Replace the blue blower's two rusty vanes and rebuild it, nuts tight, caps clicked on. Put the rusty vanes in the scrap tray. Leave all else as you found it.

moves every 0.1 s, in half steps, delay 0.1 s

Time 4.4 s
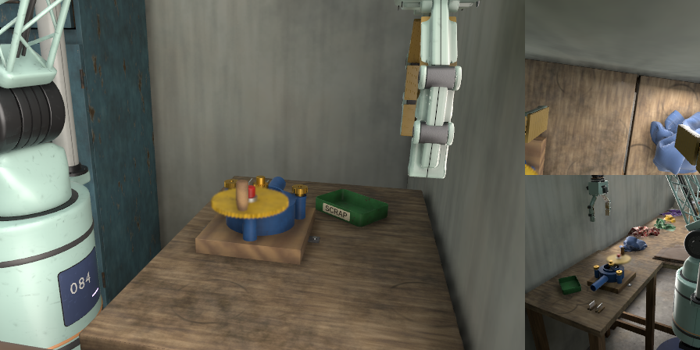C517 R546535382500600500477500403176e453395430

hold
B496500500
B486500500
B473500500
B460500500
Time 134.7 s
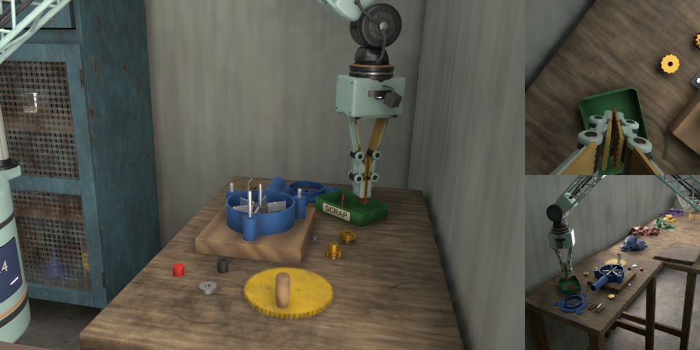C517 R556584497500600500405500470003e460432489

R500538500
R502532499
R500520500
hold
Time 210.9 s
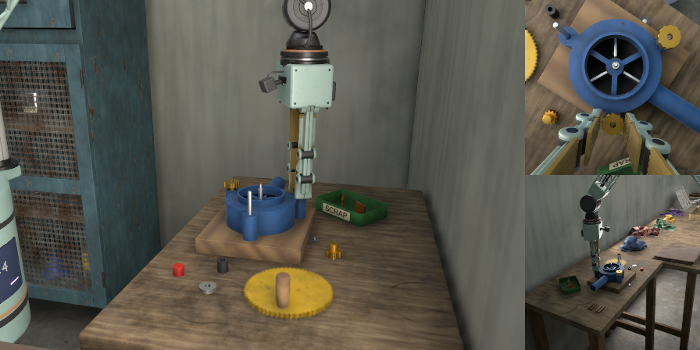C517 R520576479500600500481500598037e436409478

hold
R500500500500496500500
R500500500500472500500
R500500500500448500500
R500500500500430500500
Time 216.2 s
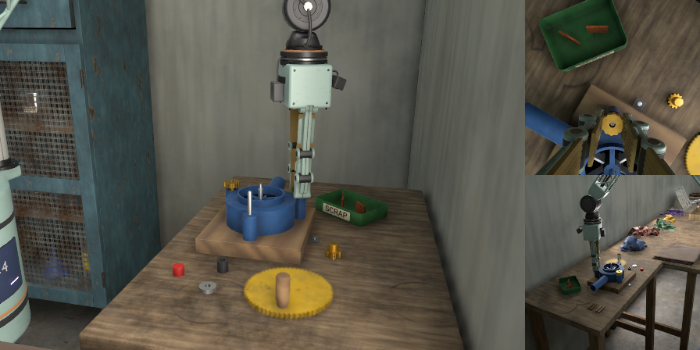C517 R520576479500600500509500400028e436409478

R500502500500582500500
R500502500500582500500
R500502500500582500500
R500502500500582500500
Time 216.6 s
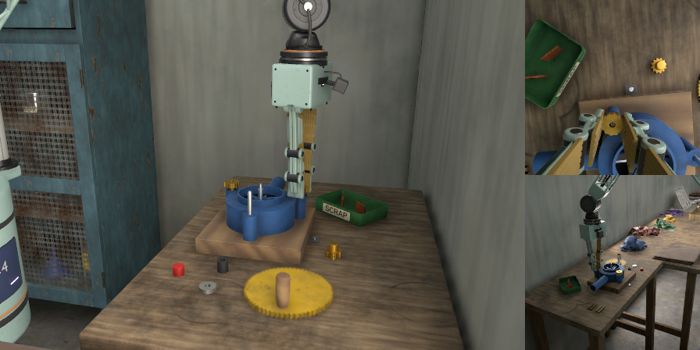C517 R520576479500600500449500414028e436409478

R500502500500582500500
R500502500500582500500
R500502500500582500500
R500502500500582500500
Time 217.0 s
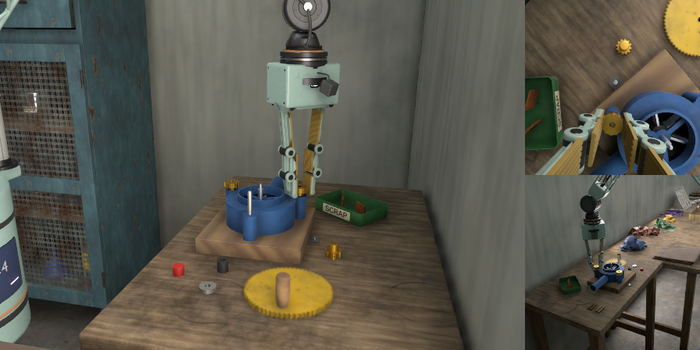C517 R520576479500600500408500460028e436409478

R500502500500582500500
R500502500500582500500
R500502500500582500500
R500502500500582500500
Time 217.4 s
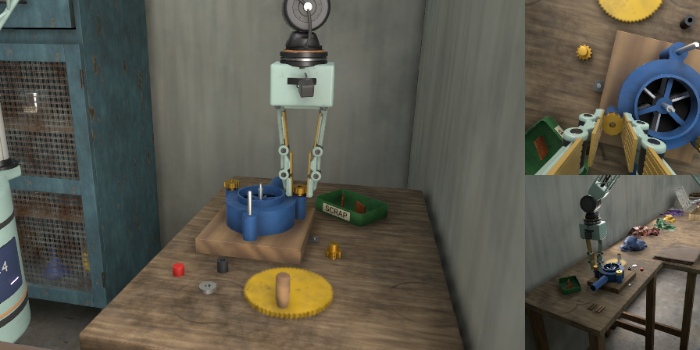C517 R520576479500600500402500521028e436409478

R500502500500582500500
R500502500500582500500
R500502500500582500500
R500502500500582500500
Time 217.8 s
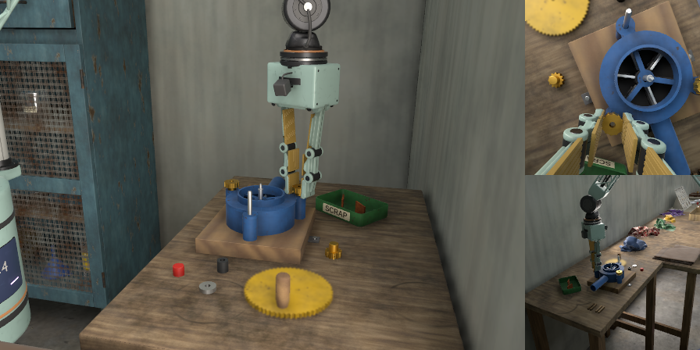C517 R520576479500600500433500574028e436409478

R500502500500574500500
R500502500500562500510
R500502500500538500508
hold
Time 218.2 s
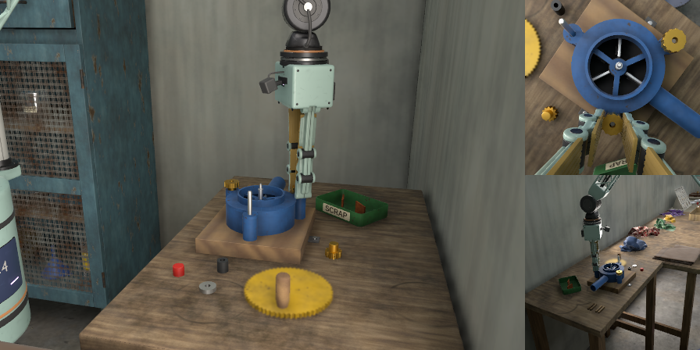C517 R520576479500600500478500598029e436409478

hold
hold
hold
R500500500500474500500
R500500500500448500500
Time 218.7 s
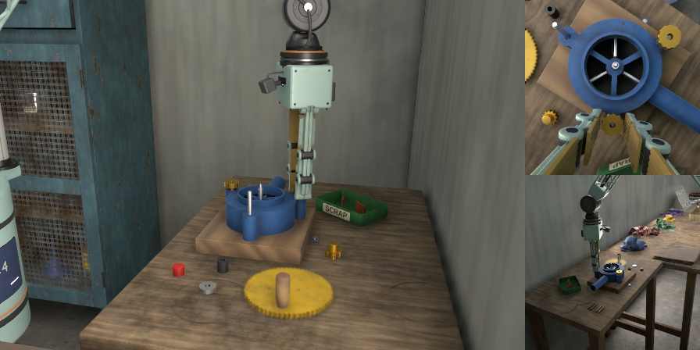C517 R520576479500600500480500598037e436409478

R500500500500432500500
R500500500500422500500
R500500500500420500500
R500500500500420500500
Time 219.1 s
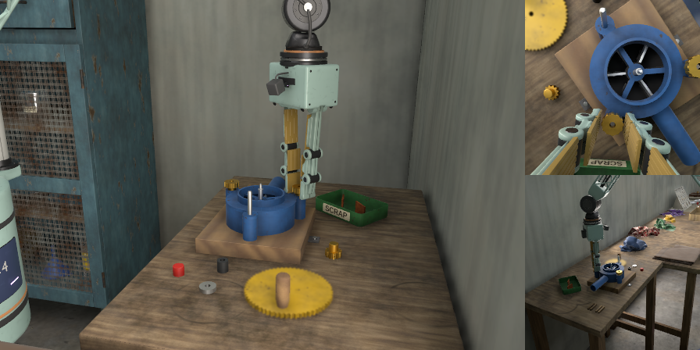C517 R520576479500600500437500578037e436409478

R500500500500420500500
R500500500500418500500
R500500500500418500500
R500500500500420500500
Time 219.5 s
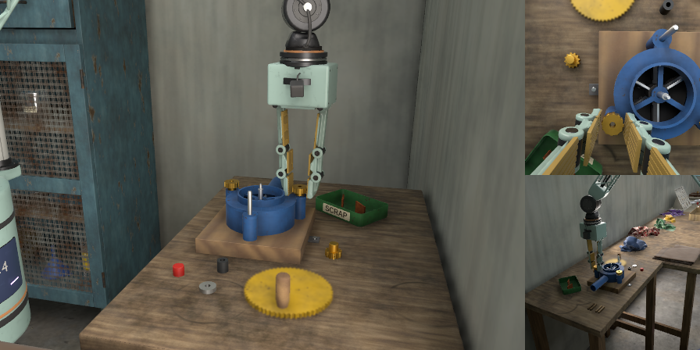C517 R520576479500600500404500527037e436409478

R500500500500420500500
R500500500501420502500
R500500500501420502500
R502502499500420500500
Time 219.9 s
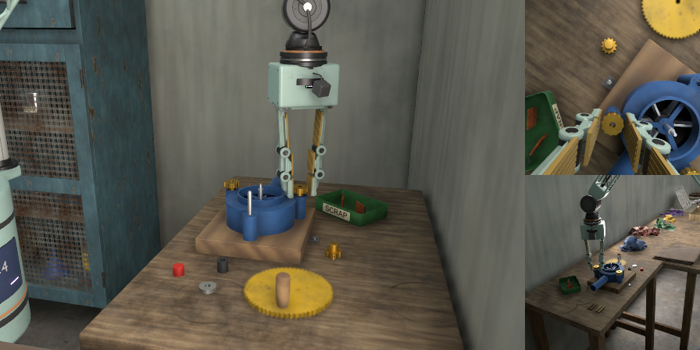C517 R520576479500600500406500467037e436409478

R500500500499420498500
R500500500500420500500
R500500500500418500500
R502502499500418500500
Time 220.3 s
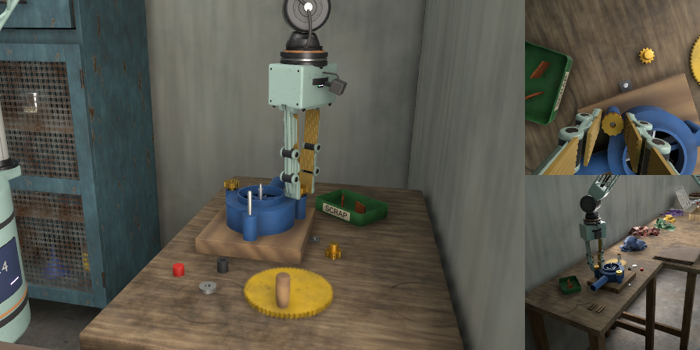C517 R520576479500600500441500419037e436409478

R500500500500420500500
R500500500500420500500
R500500500500420500500
R500500500500420500500
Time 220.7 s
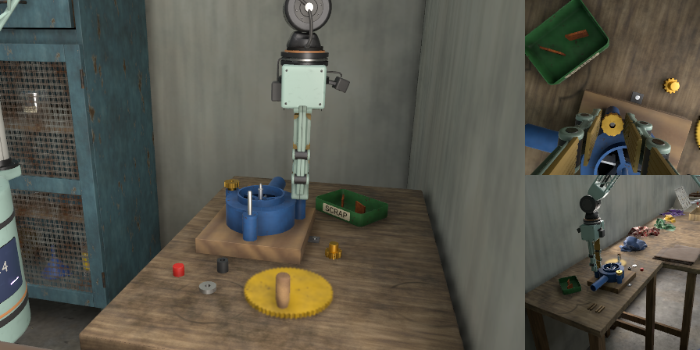C517 R520576479500600500499500400037e436409478

R500500500500420500500
R500500500500418500500
R500500500500418500500
R500500500500420500500
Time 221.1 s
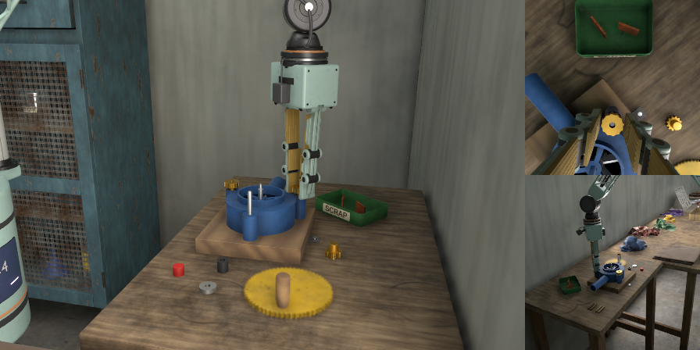C517 R520576479500600500557500418037e436409478

R500500500500420500500
R500500500500420500500
R500500500500420500500
R500500500500420500500
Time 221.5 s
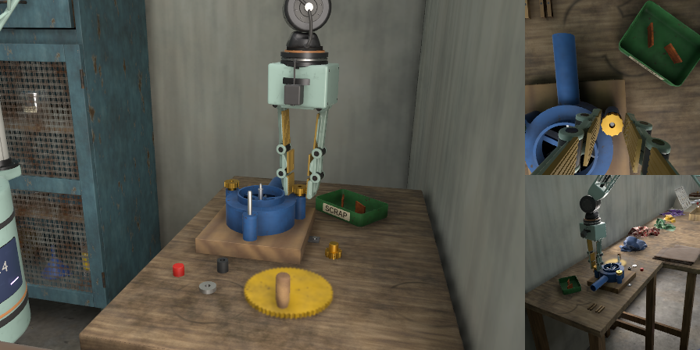C517 R520576479500600500594500465037e436409478

R500500500500418500500
R500500500500418500500
R500500500500420500500
R500500500500428500500
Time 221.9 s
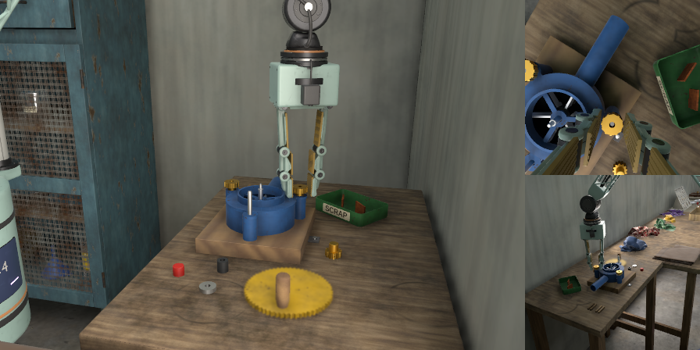C517 R520576479500600500596500526037e436409478

R500500500500438500464
R500500500500460500500
R500500500500484500500
hold
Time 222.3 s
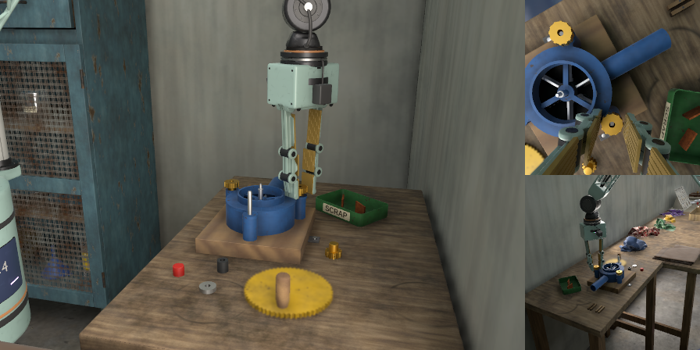C517 R520576479500600500575500566035e436409478

R500500500
hold
R500500500500502500500
R500500500500522500500
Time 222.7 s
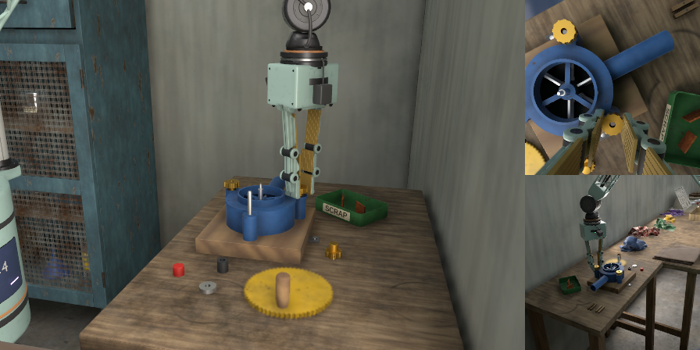C517 R520576479500600500575500567028e436409478

R500500500500548500500
R500500500500568500500
R500500500500578500500
R500500500500582500500
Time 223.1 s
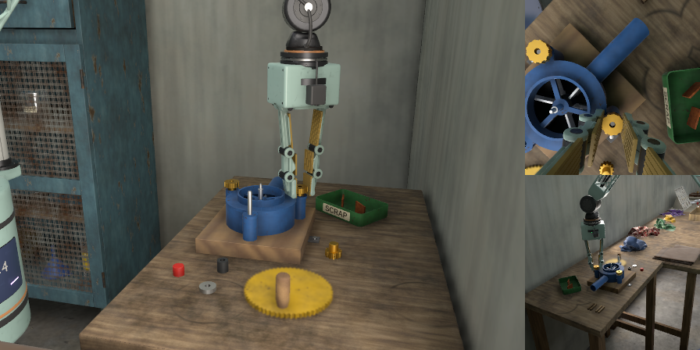C517 R520576479500600500594500533028e436409478

R500500500500582500500
R500500500500582500500
R500500500500582500500
R500500500500582500500
